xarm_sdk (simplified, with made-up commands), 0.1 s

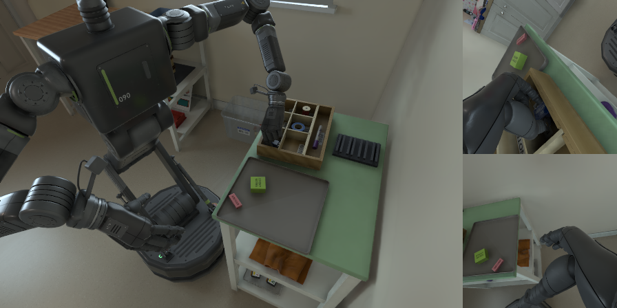R 395 -181 1030, -18 69 -70, 97 -1 -26, 96, tips 15 -12 123, 21 106 124, 4 106 125, -13 107 122, -28 104 102. L 333 336 827, 25 6 -97, -23 97 0, 13, tips 15 -28 124, 15 -67 125, 7 -45 63, -10 -42 56, -22 -42 51. Base. Camera 739 -277 1565, -48 46 -74, 73 68 -5
right.set_servo_cartesian([395.2, -180.5, 1030.3, -159.9, -41.4, 75.6])
right.set_gripper_position(850)
right.move_thumb(15.0, -12.1, 123.1)
right.move_index(21.1, 105.7, 124.2)
right.move_middle(4.0, 106.3, 125.3)
right.move_ring(-12.5, 106.7, 121.6)
right.move_little(-28.1, 104.4, 102.2)
left.set_servo_cartesian([333.2, 336.0, 827.2, 180.0, 14.8, -166.5])
left.set_gripper_position(113)
left.move_thumb(15.0, -28.0, 124.2)
left.move_index(15.0, -66.9, 125.3)
left.move_middle(6.7, -44.6, 62.8)
left.move_ring(-10.1, -41.7, 56.3)
left.move_little(-21.9, -41.7, 51.1)
base.move(0.0, 0.0, 0.0)

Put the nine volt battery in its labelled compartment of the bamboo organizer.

right.set_servo_cartesian([395.3, -180.5, 1030.4, -159.9, -41.4, 75.6])
left.set_servo_cartesian([333.5, 336.1, 831.2, 180.0, 14.8, -166.6])
left.set_gripper_position(138)
left.move_thumb(15.1, -26.5, 124.2)
left.move_index(14.9, -68.4, 125.2)
left.move_middle(6.7, -44.4, 63.0)
left.move_ring(-10.6, -42.4, 56.0)
left.move_little(-21.5, -41.7, 51.0)
base.move(-0.1, 0.1, 0.0)
